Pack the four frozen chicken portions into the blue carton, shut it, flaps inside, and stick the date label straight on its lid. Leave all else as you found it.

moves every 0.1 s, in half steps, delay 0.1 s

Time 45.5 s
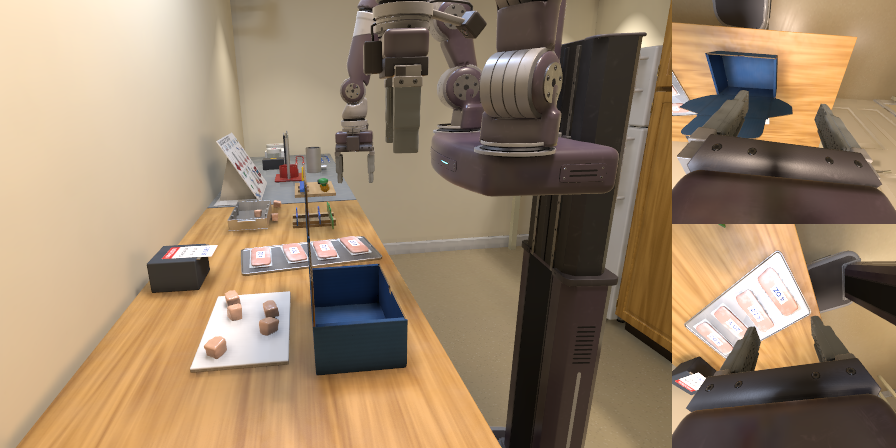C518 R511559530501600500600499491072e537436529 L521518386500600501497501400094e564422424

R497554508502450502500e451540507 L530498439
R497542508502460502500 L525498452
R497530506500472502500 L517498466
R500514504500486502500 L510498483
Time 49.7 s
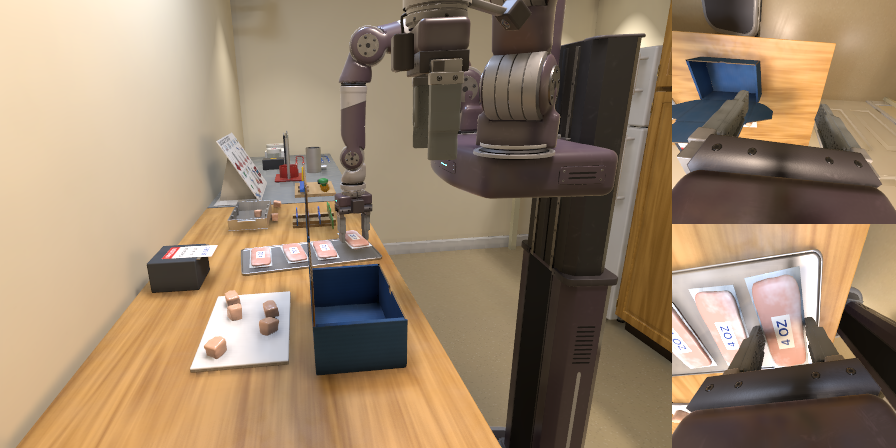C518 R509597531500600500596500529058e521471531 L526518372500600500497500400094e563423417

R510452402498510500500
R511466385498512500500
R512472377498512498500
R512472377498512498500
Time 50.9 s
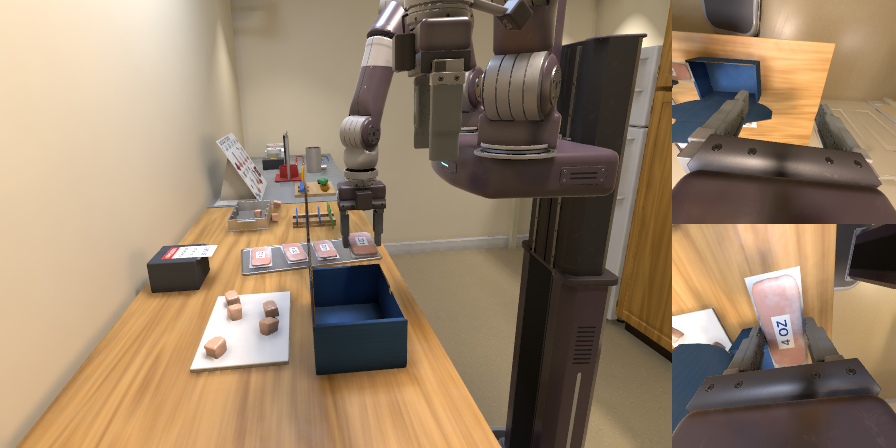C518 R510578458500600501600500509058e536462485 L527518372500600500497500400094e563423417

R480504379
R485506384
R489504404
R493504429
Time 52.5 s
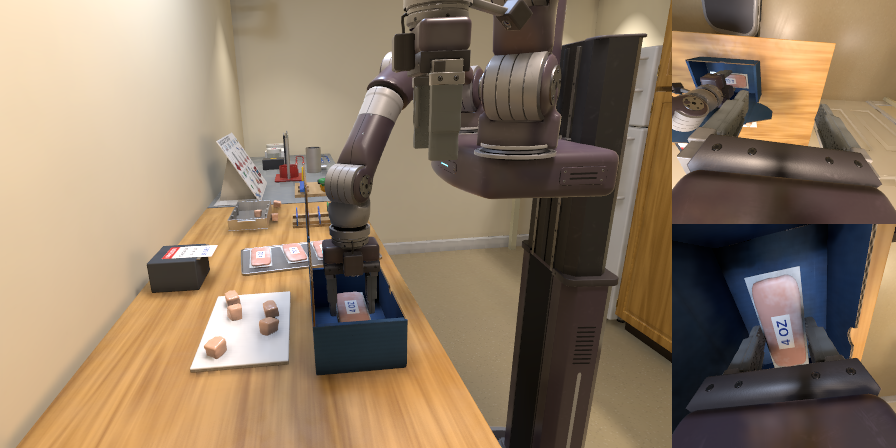C518 R504597421500600500600500509058e534494465 L527518372500600500497500400094e563423418

R502530502
R502514502
hold
hold
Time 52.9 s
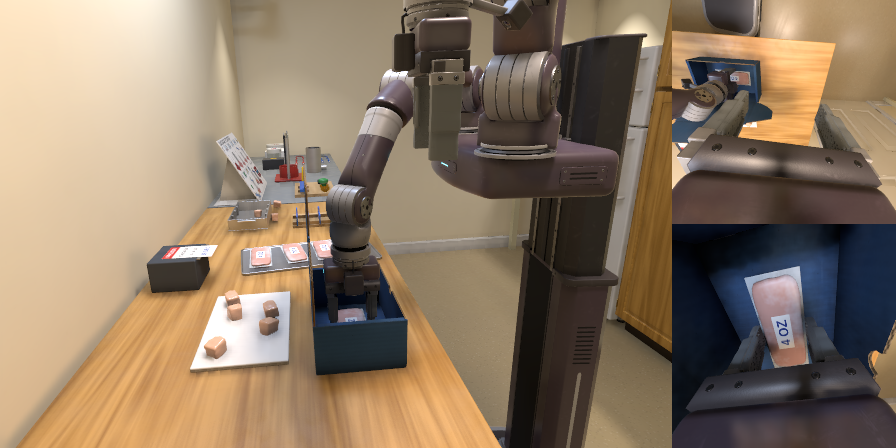C518 R504604421500600500600500509058e534501465 L527518372500600500497500400094e563423418

hold
hold
R502498502500500500514
hold
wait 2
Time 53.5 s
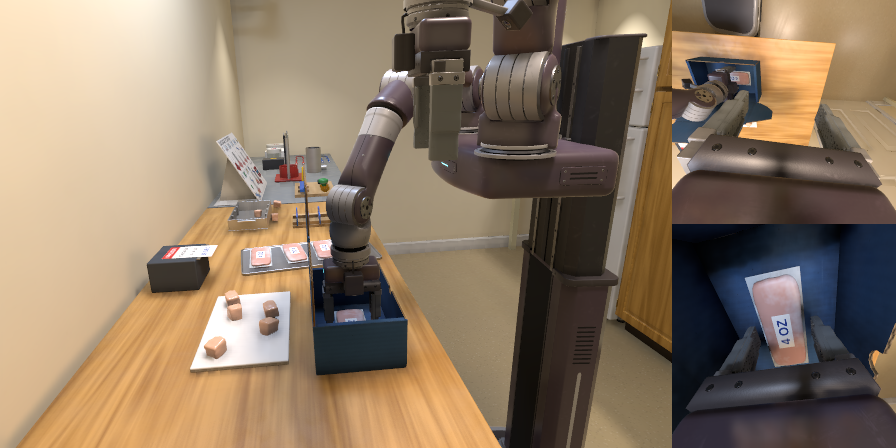C518 R504604421500600500600500509072e534501465 L527518372500600500497500400094e563423418

R504482502
R504450502
R504420502
R506396503
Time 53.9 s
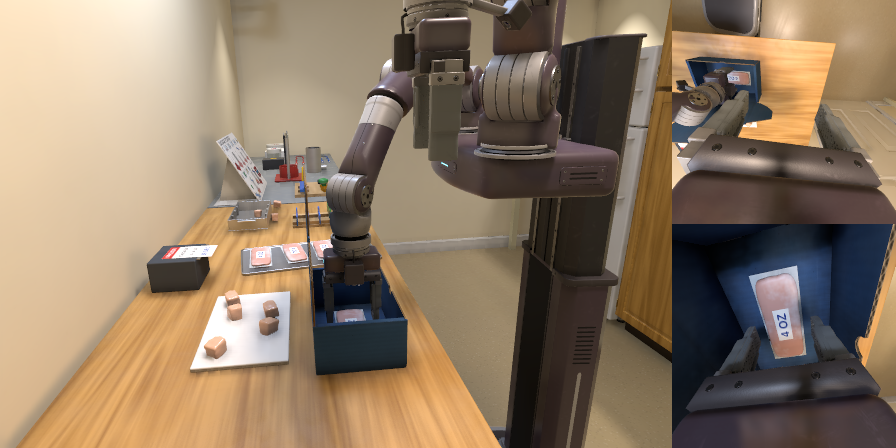C518 R505597421500600500600500509072e534496465 L527518372500600500497500400094e563423418

R510400525
R514426564
R513456598
R511480614
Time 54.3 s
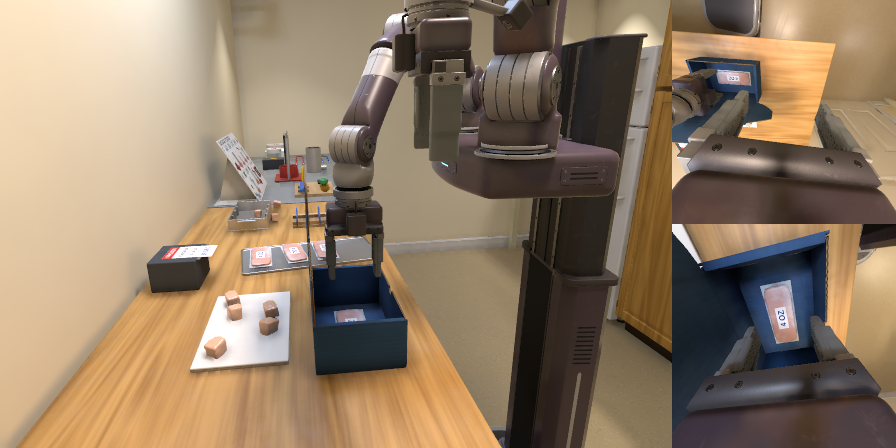C518 R506579430500600499600501509072e536476470 L527518372500600500497500400094e563423418

R506494621
R500500623
R496500622
R494500622
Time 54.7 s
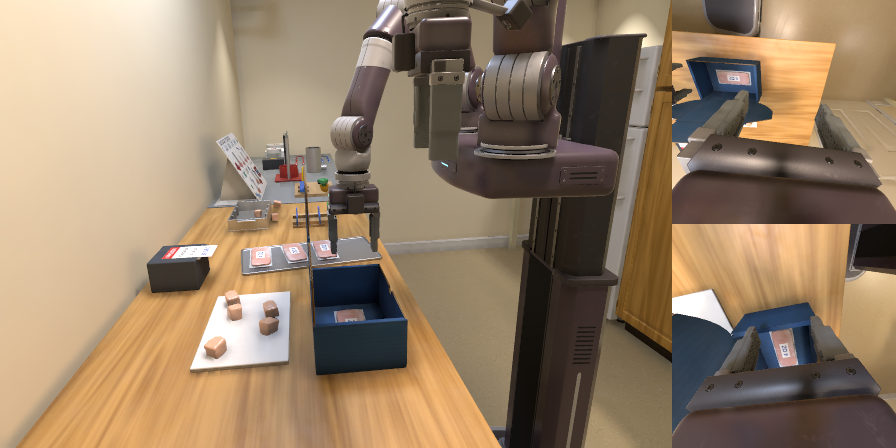C518 R507578456500600499600500509072e535464483 L527518372500600500497500400094e563423417

R492504622
R488508621
R480512621502498500500
R474518618502496500500
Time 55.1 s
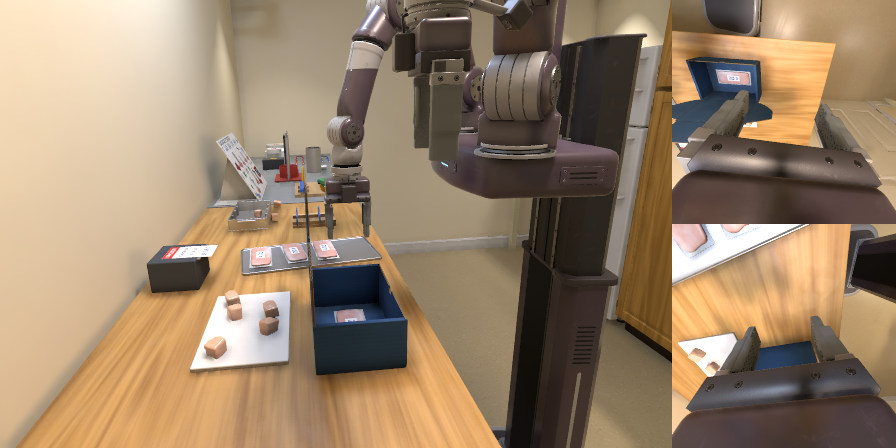C518 R504579481500600499600500509072e531459497 L527518372500600500497500400094e563423417

R471524616504494500500
R465530613504492502500
R461534611502492502500
R461536609502492500500
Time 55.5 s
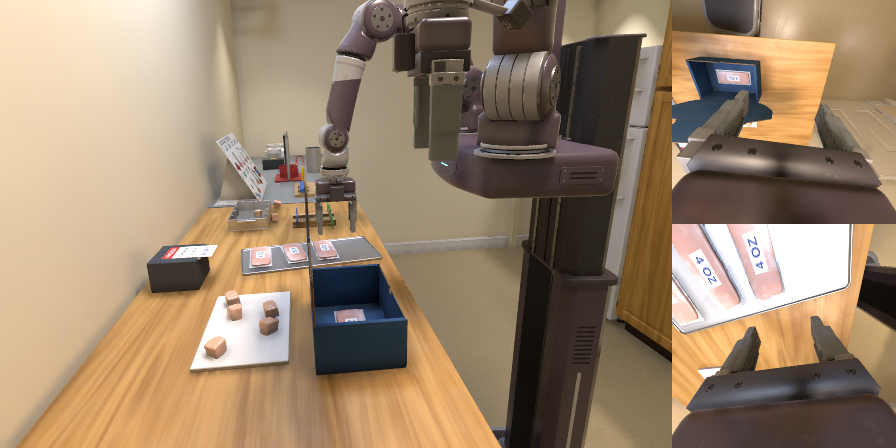C518 R496585505500600499599500514072e523462511 L527518372500600500497500400094e563423417

R467530595502494500500
R474524576502494502500
R485514549
R496506522
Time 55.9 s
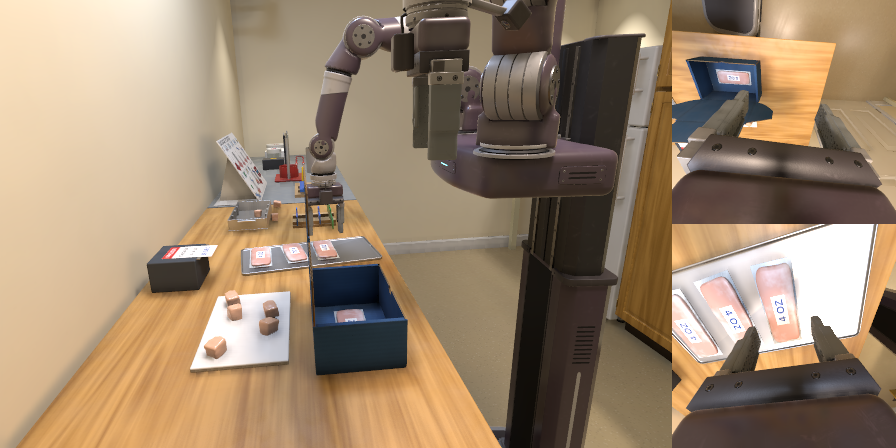C518 R490591524500600499598500518072e517469525 L526518372500600500497500400094e563423417

R499500506
R500498502502500500500
hold
hold
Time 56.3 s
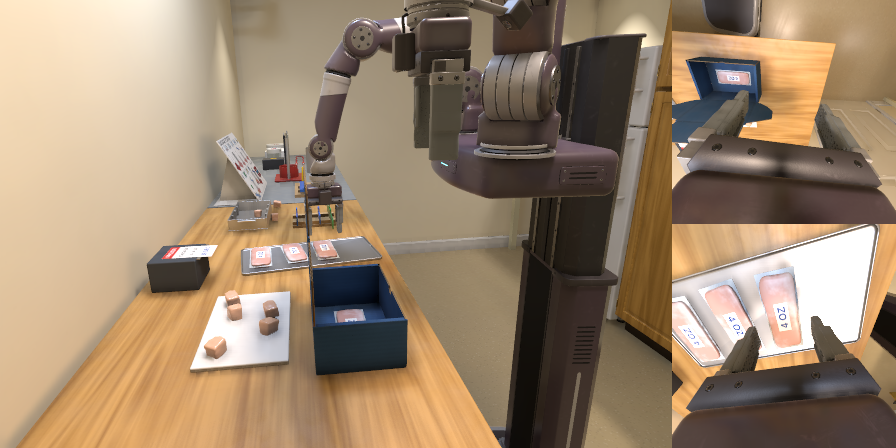C518 R489591525500600500598500519072e516470526 L527518372500600500497500400094e563423417

R502520500
R502540500
R502542500
R502536502
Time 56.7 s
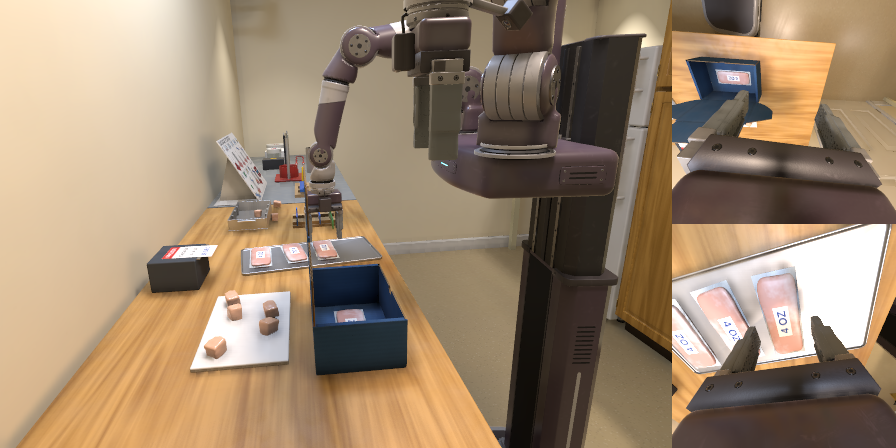C518 R489597525500600500598500519072e514474526 L527518372500600500497500400094e563423417

R502530502
R502526500
R502516500
hold
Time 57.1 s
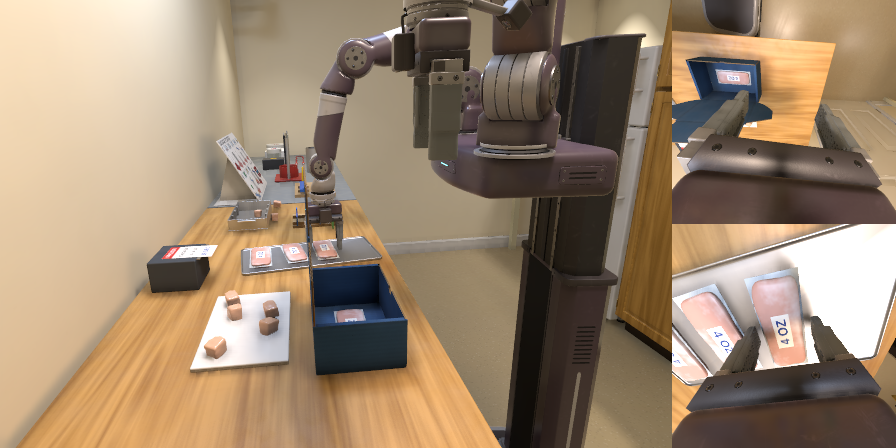C518 R489604525500600500598500519072e512480526 L527518372500600500497500400094e563423417

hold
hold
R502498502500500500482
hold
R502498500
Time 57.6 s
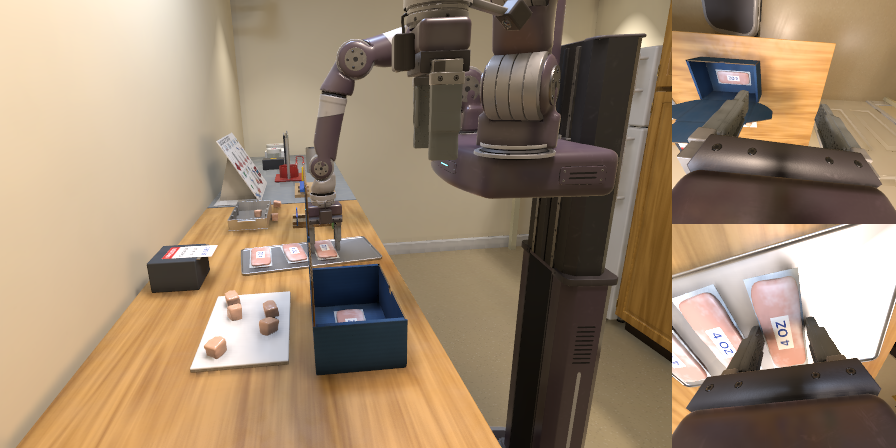C518 R489604525500600500598500519057e512481526 L527518372500600500497500400094e563423417

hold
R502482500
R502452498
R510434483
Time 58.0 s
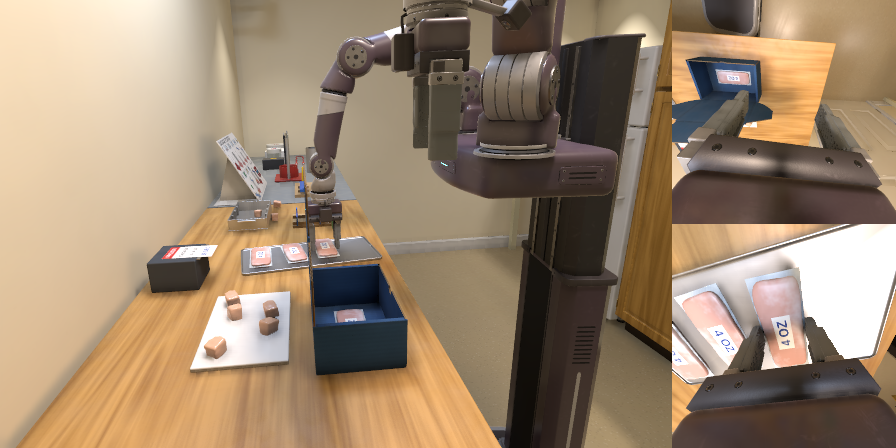C518 R489601525500600500598500519058e512480526 L526518372500600500497500400094e563423417

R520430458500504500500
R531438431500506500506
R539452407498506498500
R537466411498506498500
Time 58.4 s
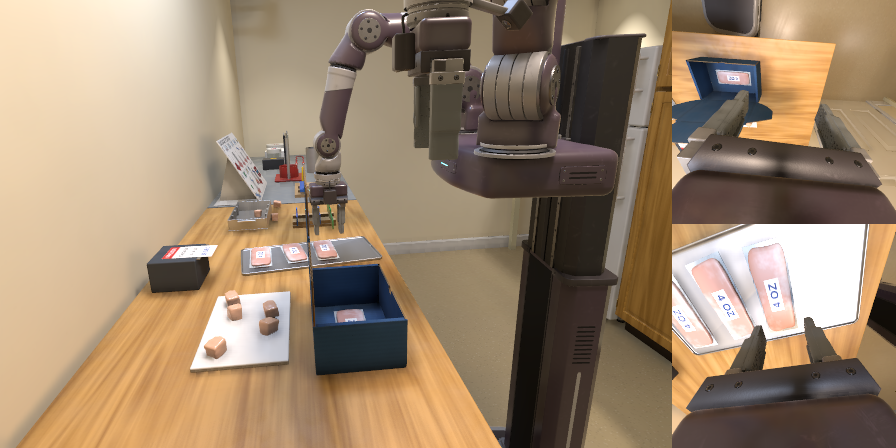C518 R493588513499600500599501516054e519467520 L527518372500600500497500400094e563423417

R521484452
R507496489
hold
R502500504500500500518
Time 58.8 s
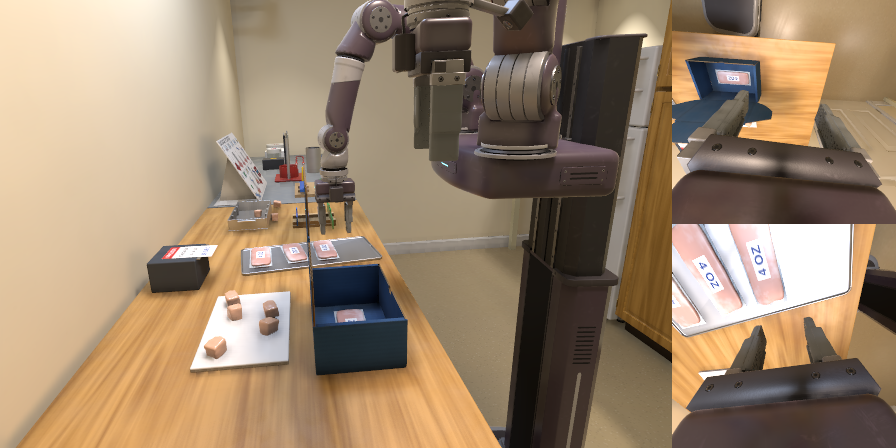C518 R497585504500600500599500513054e522463512 L527518372500600500497500400094e563423417

R496504516
R486512539500496500500
R476520562500494500500
R470528579500494500500
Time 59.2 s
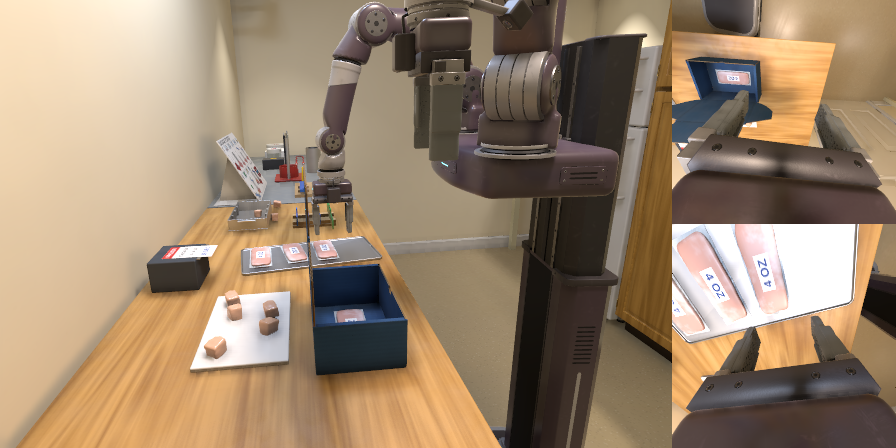C518 R495587510500600500599500515072e521464515 L527518372500600500497500400094e563423417

R470526577500496502500
R478520562500496502500
R488512537
R497502514
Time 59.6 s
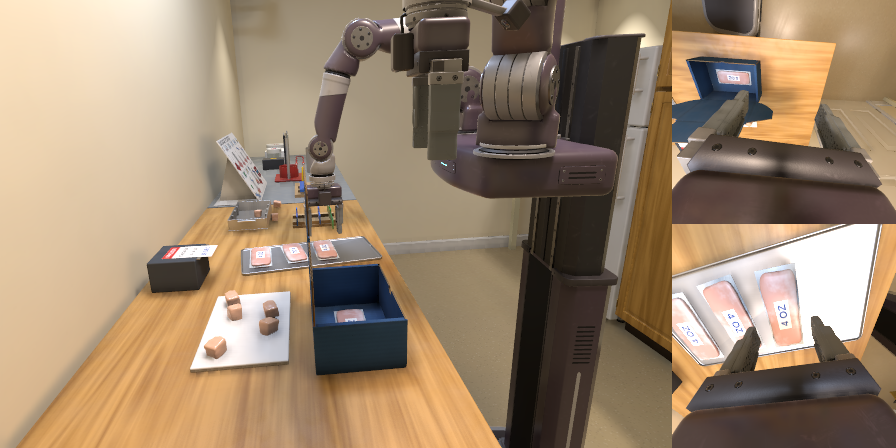C518 R489592524500600499598500519072e516470525 L526518372500600500497500400094e563423417

R502498502
hold
R502500502
R502512502
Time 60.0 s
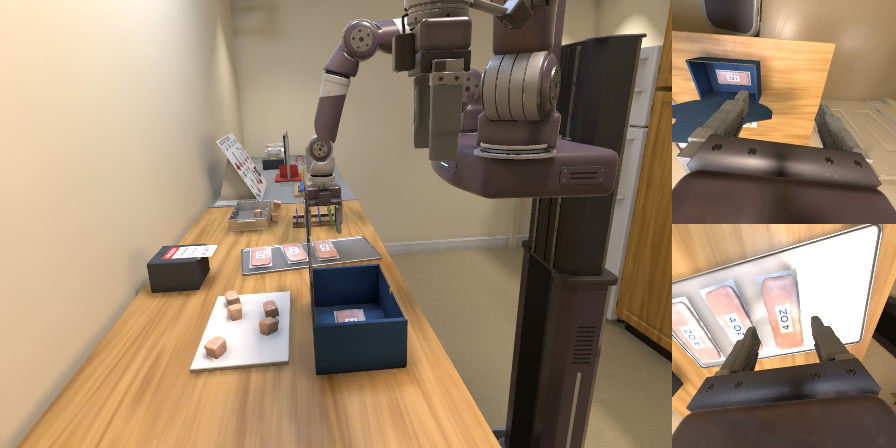C518 R488592525500600500598500519072e515470526 L527518372500600500497500400094e563423417

R502530500
R502540498
R502538498
R504532500500502500500
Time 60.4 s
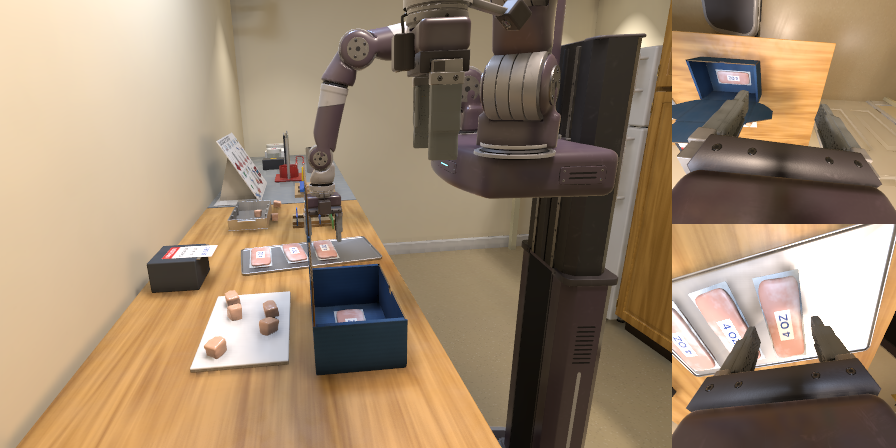C518 R488599525500600500598500519072e513475526 L527518372500600500497500400094e563423417

R504528502
R502520502
R502508500
hold
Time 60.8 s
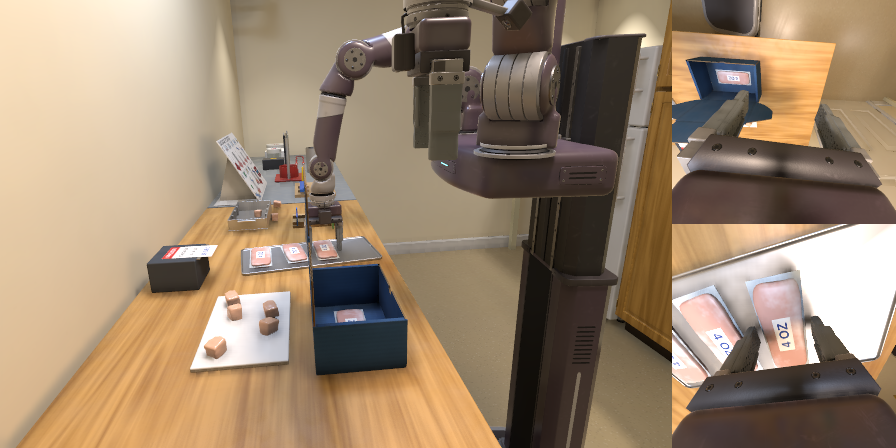C518 R489605525500600500598500518072e511481526 L527518372500600500497500400094e563423417

hold
R502498502500500500482
hold
hold
hold
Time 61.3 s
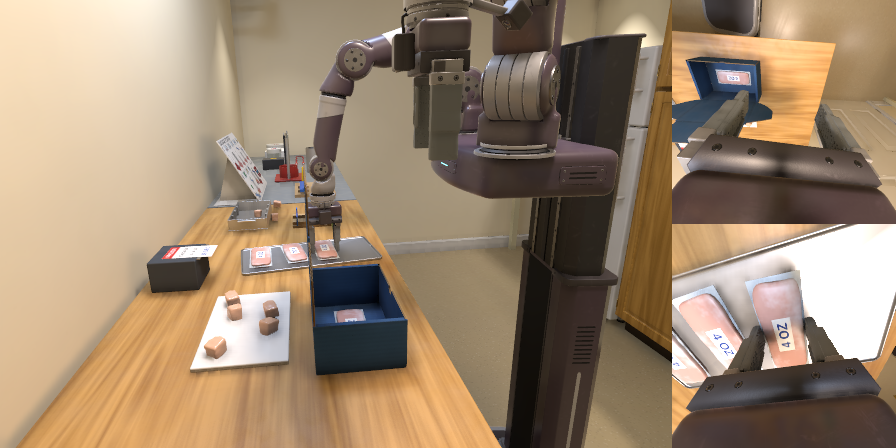C518 R489605525500600500598500518057e511481526 L527518372500600500497500400094e563423417

R502498500
R502498500500500502496
hold
R502480500
R502450498
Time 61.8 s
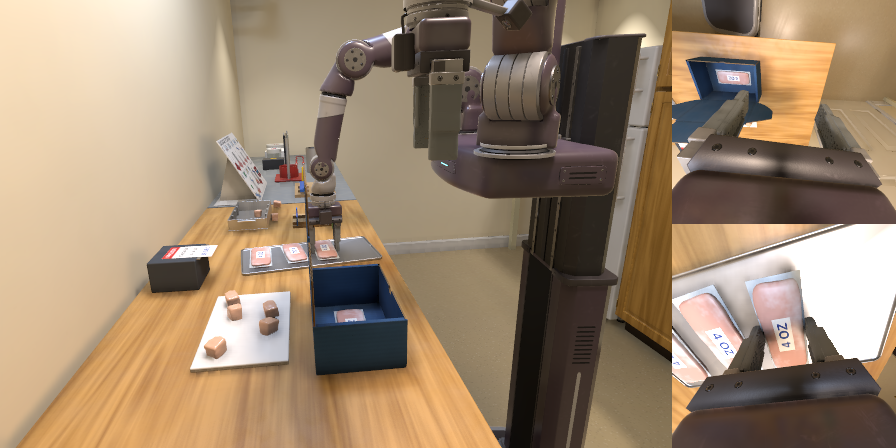C518 R489604525500600500598500518058e512481526 L527518372500600500497500400094e563423417

R510432481
R520430456500502498500
R531438429498506498500
R539452405498506498500
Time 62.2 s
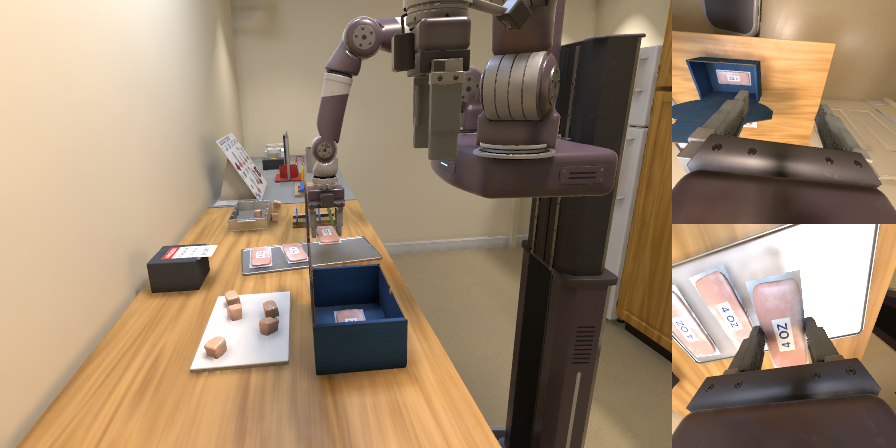C518 R491590518499600500599501516058e516470522 L527518372500600500497500400094e563423417

R543462394498506498500
R543464390498506500500
R539468389498506500500
R535474387498506498500
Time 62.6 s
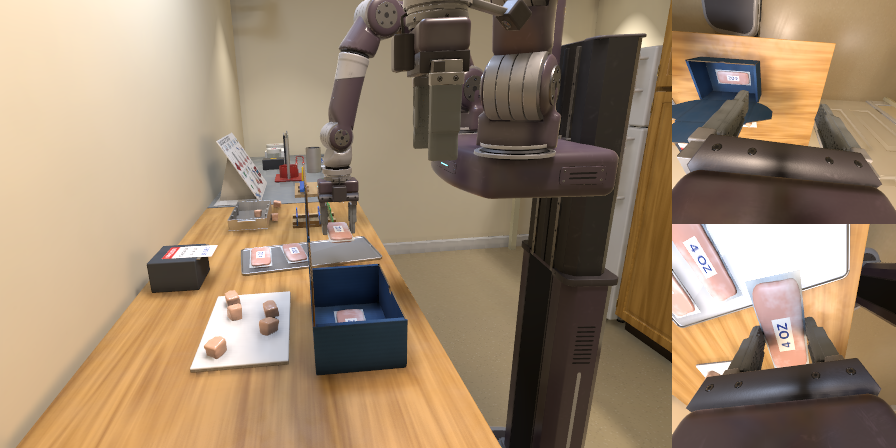C518 R500582495499600501599501511058e524461508 L527518372500600500497500400094e563423417

R528480382
R522486380
R518492379
R514496381
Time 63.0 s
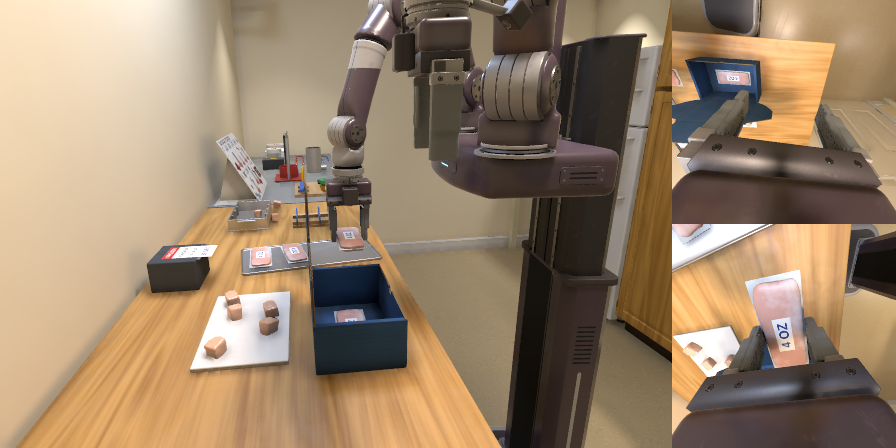C518 R505578470500600501600500509058e531460493 L527518372500600500497500400094e563423417

R510498380
R506500378
R502502380
R495504383
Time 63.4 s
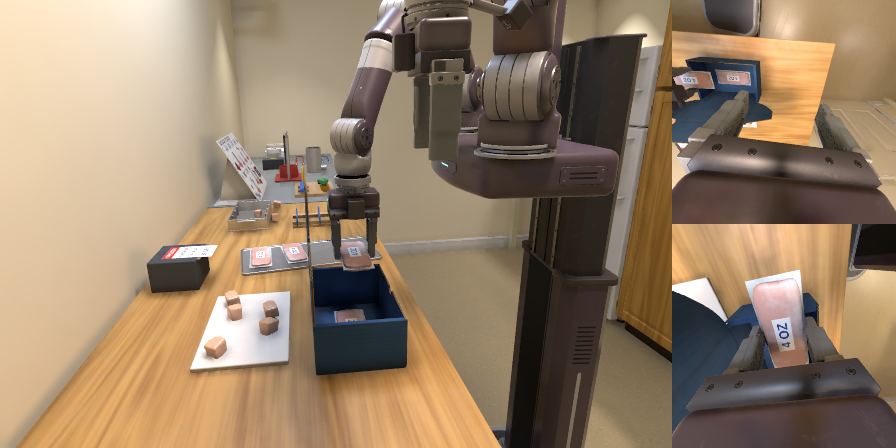C518 R507579440500600501600500509058e535469475 L527518372500600500497500400094e563423418

R492506399
R494506421
R497502451
R500500482
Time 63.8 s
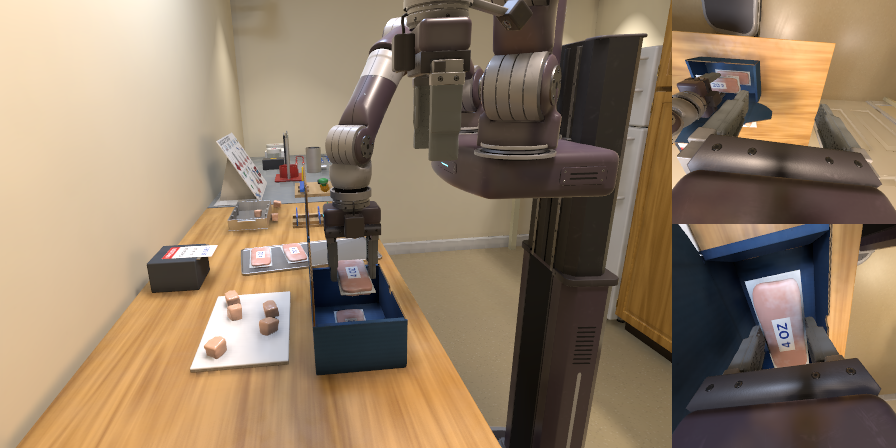C518 R505580423500600501600500509058e536478468 L527518372500600500497500400094e563423418

hold
R502498502
hold
R500518500
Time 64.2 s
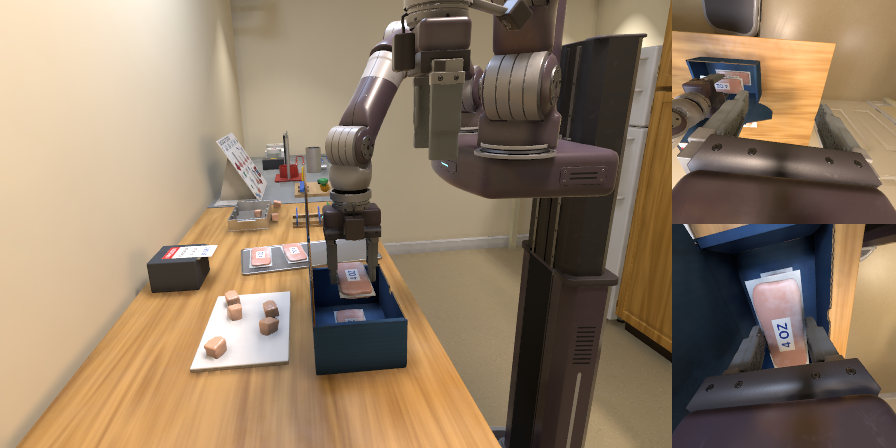C518 R505580422500600500600500509058e536479467 L527518372500600500497500400094e563423418

R498550500
R496568500
R496574502
R498564502
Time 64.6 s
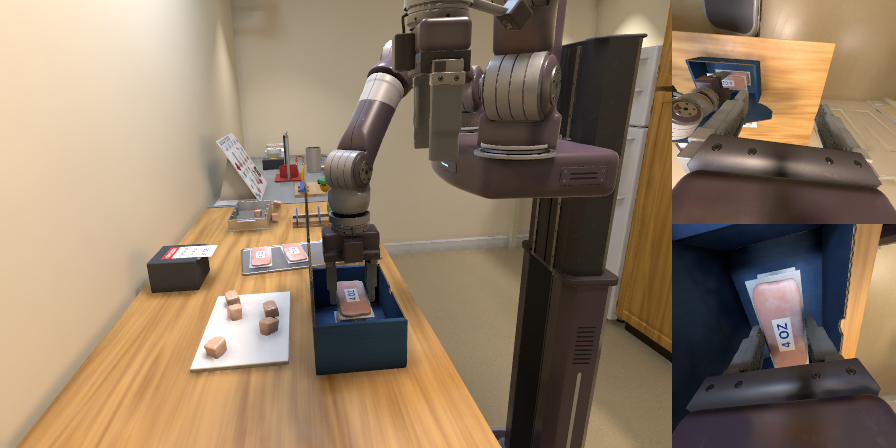C518 R504592422500600501600500509058e534488466 L527518372500600500497500400094e563423418

R500546502
R502526502
hold
R502498500
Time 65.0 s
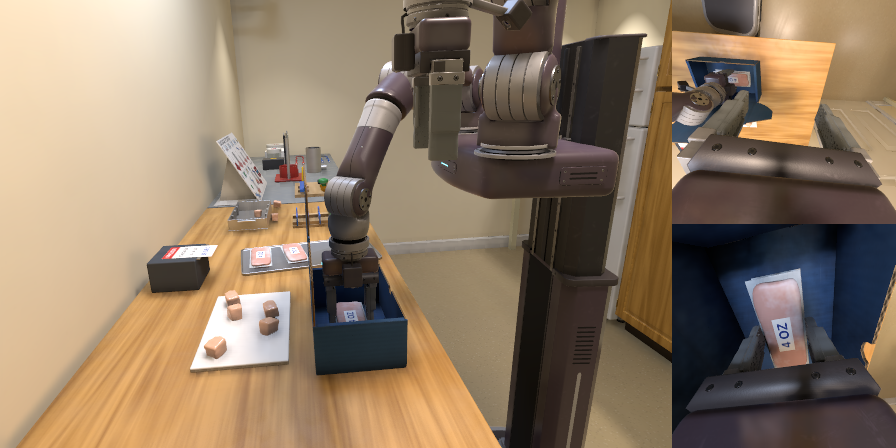C518 R504601422500600500600500509058e534497465 L527518372500600500497500400094e563423418

hold
R502496502498500500514
R502498502
R502498502
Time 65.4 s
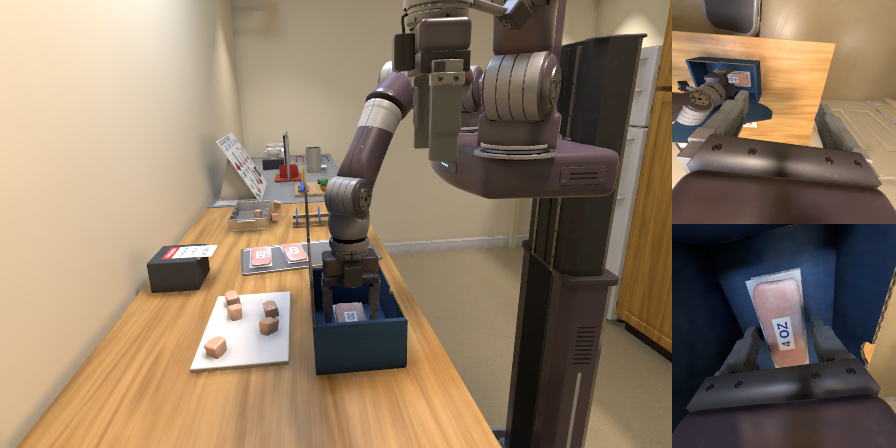C518 R504601422500600499600500509072e534497465 L527518372500600500497500400094e563423418

R502478502
R504446502
R507418509
R510396517
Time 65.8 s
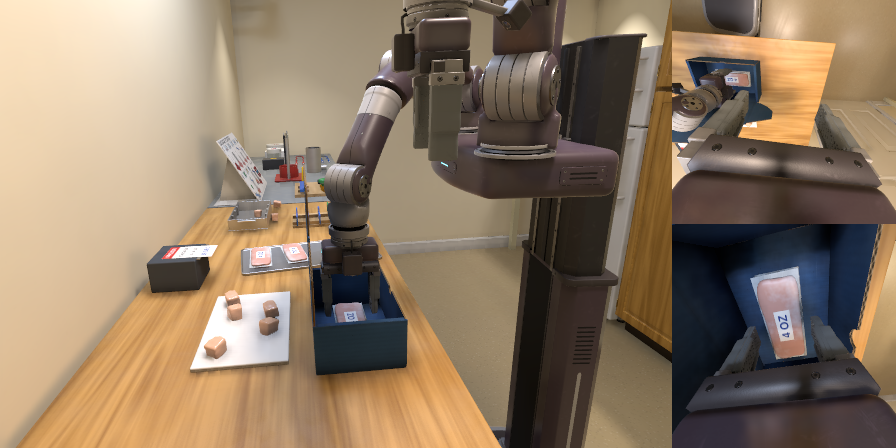C518 R504593422500600499600500509072e534492465 L527518372500600500497500400094e563423418

R511412547
R513454590502500500500
R513482618
R508494625
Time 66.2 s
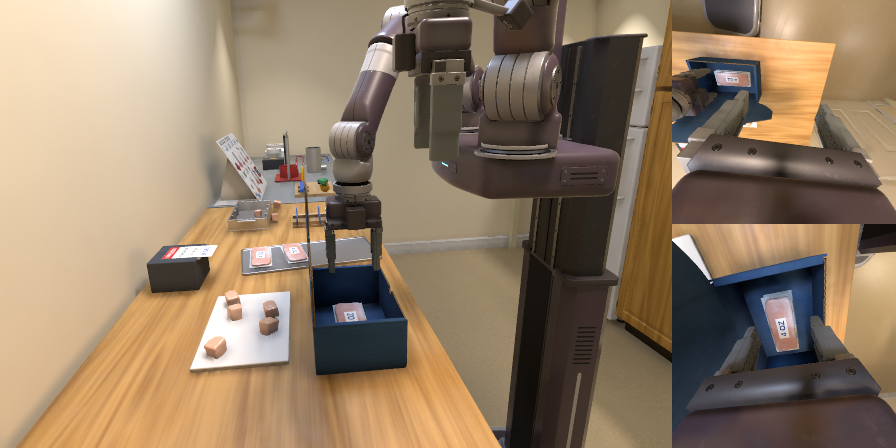C518 R506578438499600499600501509072e536469476 L527518372500600500497500400094e563423418

R502498625
R496500624
R492502624
R490504626
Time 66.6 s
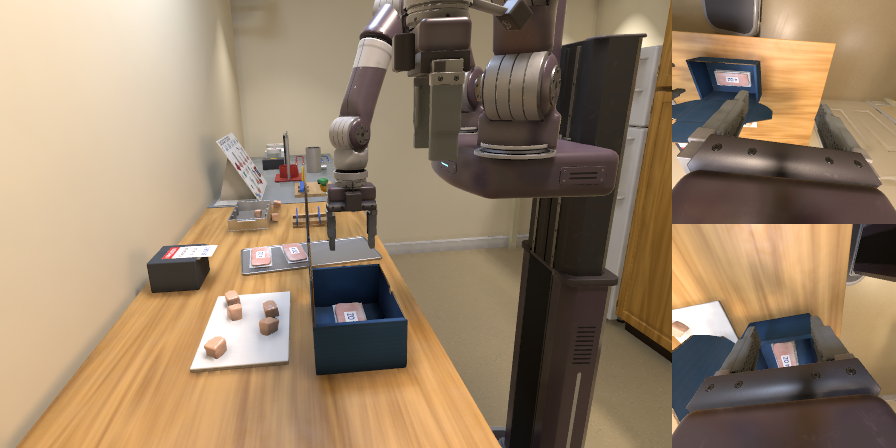C518 R506578462500600499600500509072e533462486 L527518372500600500497500400094e563423417

R480506623
R466510619502498500500 L502498502
R451518612502494500500
R436524602504490500500
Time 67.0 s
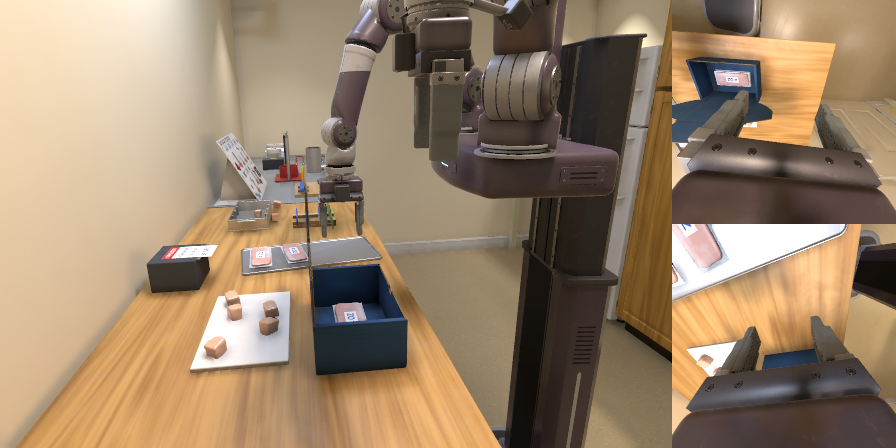C518 R500580487500600498599500511072e527460500 L527518372500600500497500400094e563423417

R426526595504486500500
R419528591502486502500
R417530586502488502500
R419530585502488502500
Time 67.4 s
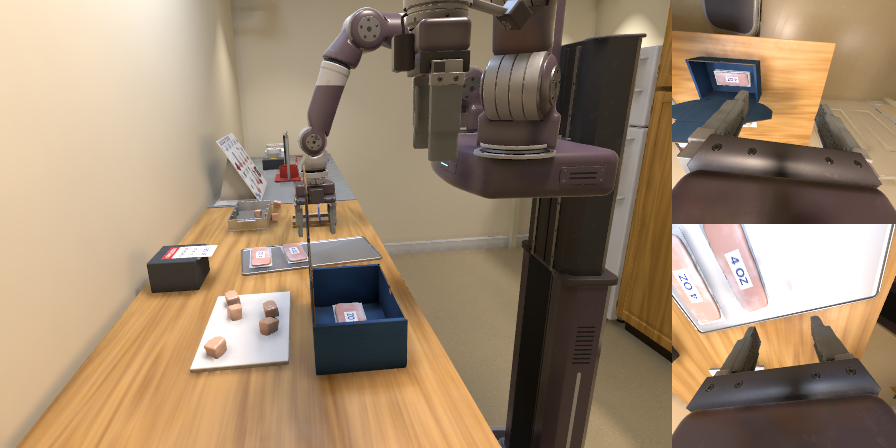C518 R483586507501600499598500520072e517467513 L526518372500600500497500400094e563423417

R430526574502488502500
R446520557502492502500
R466512537502496502500
hold
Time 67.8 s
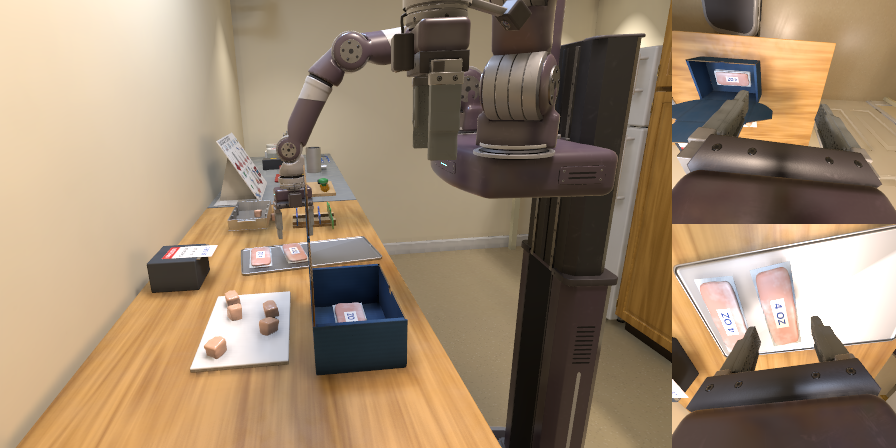C518 R469592520501600499596500527072e509477523 L526518372500600500497500400094e563423417

R500500504
hold
hold
R500512502
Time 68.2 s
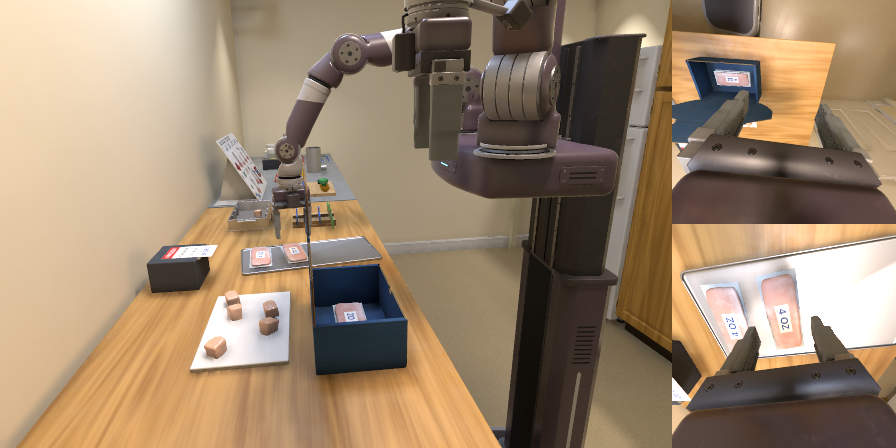C518 R468592521500600500596500528072e508478524 L527518372500600500497500400094e563423417

R500532502
R500540502
R502538502
R502534502
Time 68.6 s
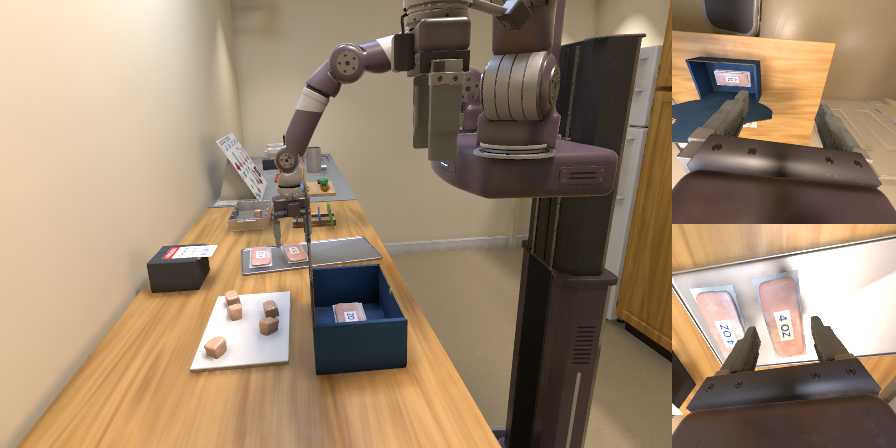C518 R467599521500600500596500528072e507483524 L526518372500600500497500400094e563423417

R502530500
R502520500
hold
hold
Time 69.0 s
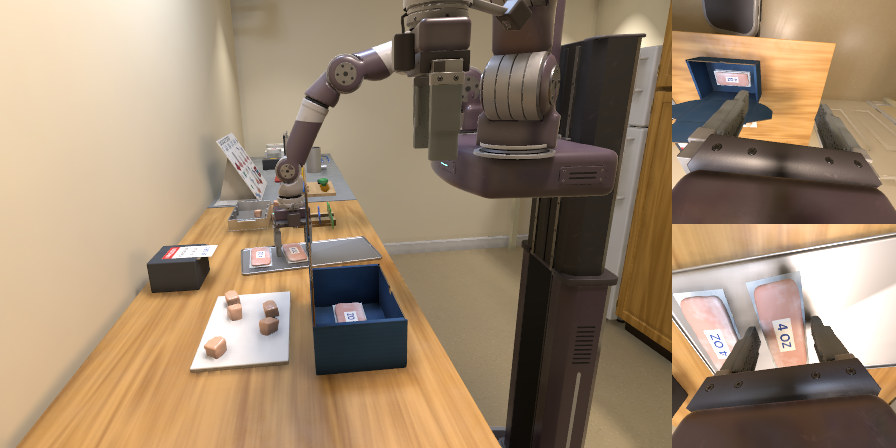C518 R467605521500600500596500528072e506489524 L527518372500600500497500400094e563423417

R502498502500498500482
hold
hold
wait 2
R502480500
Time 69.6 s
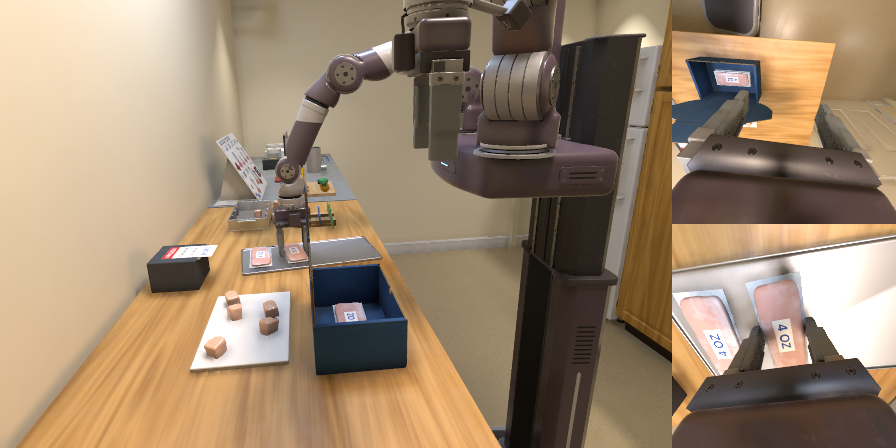C518 R467605521500600500596500528057e506489524 L527518372500600500497500400094e563423417

R502452498
R515436485500502500500
R537432469500506500500
R557442451500508500500
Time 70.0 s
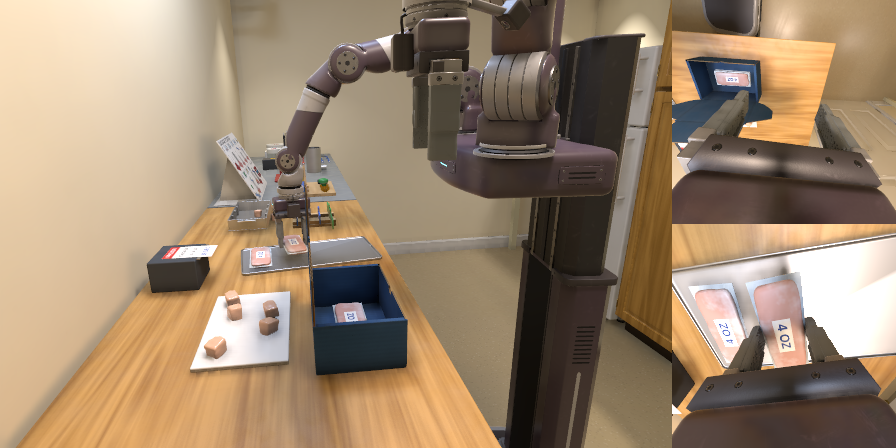C518 R468597520500600500596500528058e508481523 L526518372500600500497500400094e563423417

R573456433498510498500
R580466423498512498500
R582468422498514498500
R582470420498512498500
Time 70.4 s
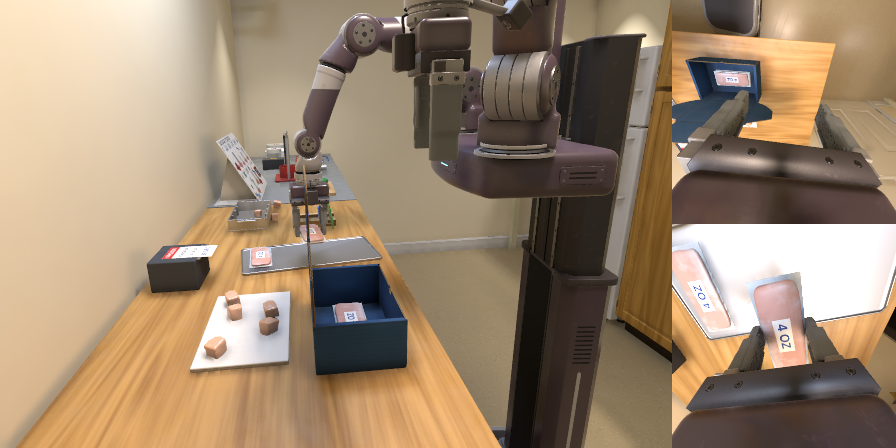C518 R485585505499600500598501519058e519465511 L527518372500600500497500400094e563423417

R578472417498512498500
R569476410498510498500
R556480401498508498500
R543484392
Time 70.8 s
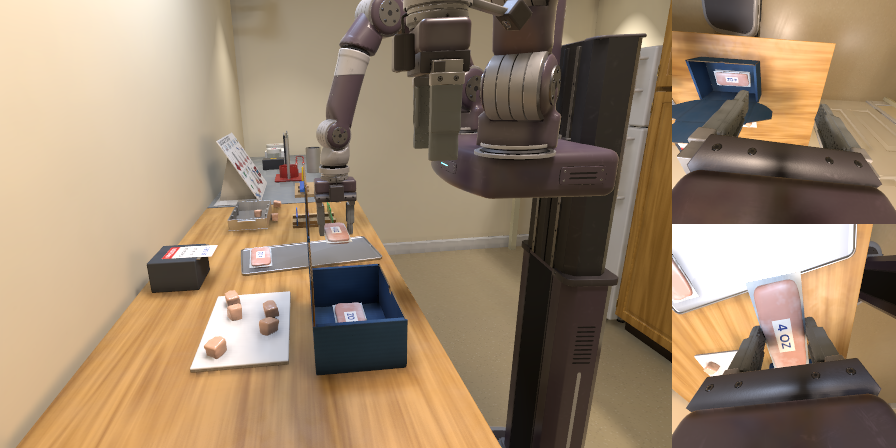C518 R499580488499600500599501511058e526460502 L527518372500600500497500400094e563423417

R527490386
R519494385
R513496385
R509498384
